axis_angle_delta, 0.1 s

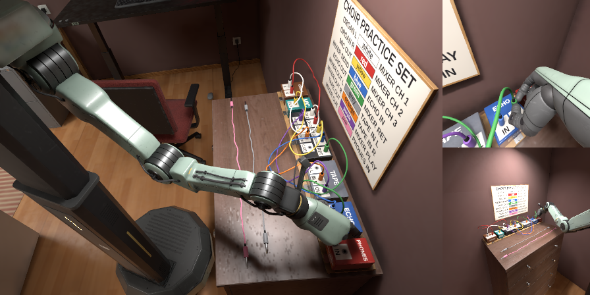R 58 -814 92, 50 -27 -82, -49 -87 0, 0, tips 22 43 129, 24 69 131, 8 54 75, -13 52 66. Base. Camera -319 -712 797, 57 32 -76, 36 -92 -12

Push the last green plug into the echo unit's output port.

position: -0.4 0.2 0.1; thumb: 0.1 0.9 -0.5; index: 0.2 -0.8 -0.5; middle: 0.0 0.0 0.0; ring: 0.0 0.0 0.0
base: 0.0 0.0 0.0
